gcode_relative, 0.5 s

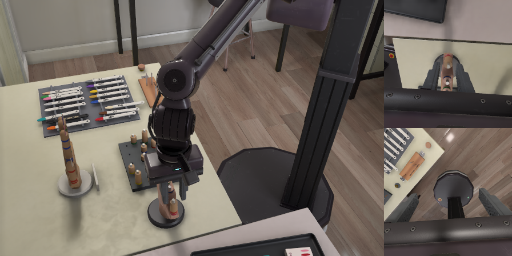R 442 37 1144, 0 0 -100, 0 -100 0, 110. L 152 716 921, 0 0 -100, 78 63 0, 28. Base. Camera -82 1253 1626, 26 -71 -66, -93 -37 3

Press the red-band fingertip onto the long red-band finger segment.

T1 G91 G1 X-0.1 Y-0.4 Z0.0
T2 G91 G1 X26.6 Y-38.0 Z28.8 A0.1 B0.1 C-25.7 S24.4
